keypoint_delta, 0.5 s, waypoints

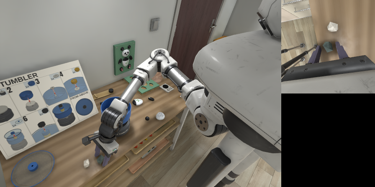R -121 654 336, -21 95 -22, -72 0 69, 48. Base. Camera 671, 5 63 77, 100 -8 0

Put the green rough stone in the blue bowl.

R500502500465499533535499466
